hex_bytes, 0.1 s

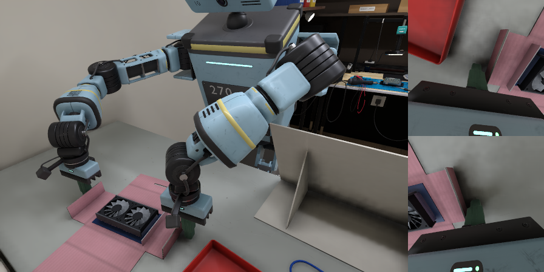R -371 485 541, -2 100 -1, -91 -1 42, 0. L -53 485 396, 0 100 1, -90 0 43, 0. Base. Camera 497, -2 48 88, 100 4 0

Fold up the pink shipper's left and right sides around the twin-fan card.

7FF7CB7FF800800800FFF801839800800800800FF4800800800
